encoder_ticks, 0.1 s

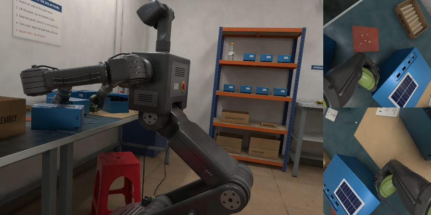R joints 72 45 -79 112 57 -66 156, 521 -80 757, 31 80 -52, 39 -61 -70, 0, tips 21 44 80, 17 50 125, 6 43 75, -10 40 66, -22 39 60. L joints 74 43 -81 110 58 -65 156, 527 66 761, 29 -80 -52, -40 -60 69, 0, tips 21 -44 80, 17 -50 125, 6 -44 74, -10 -40 66, -23 -39 60. Torso joints 226. Base. Camera -434 988 965, 40 -91 -12, -91 -41 7
2871,2561,1145,3322,2697,1296,3822,0,21,44,80,17,50,125,6,43,75,-10,40,66,-22,39,60,2893,2535,1127,3302,2705,1303,3819,0,21,-44,80,17,-50,125,6,-44,74,-10,-40,66,-23,-39,60,226,0,0,2048

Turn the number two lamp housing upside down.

2894,2555,1161,3329,2726,1271,3818,0,21,44,81,17,47,124,6,43,75,-10,39,67,-22,39,60,2917,2527,1145,3308,2734,1278,3816,0,22,-44,81,17,-47,124,6,-43,74,-10,-40,66,-22,-39,60,226,0,0,2048
